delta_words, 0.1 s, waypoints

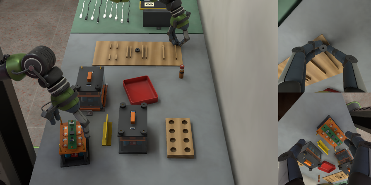R -214 831 731, 0 100 0, -86 0 51, 106, tips 0 -62 145, 12 61 146, -12 61 147. L 178 980 1379, 0 100 0, 76 0 -65, 11, tips 0 14 144, 12 -14 146, -12 -14 146. Base. Camera 1004, 0 69 73, 100 0 0

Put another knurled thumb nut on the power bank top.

R near 1 tipaway 0 open 1t500500500i500500501m500500500 L left 17 up 29 near 12 tipaway 0 close 11t500489495i500512495m500510496 B500500500
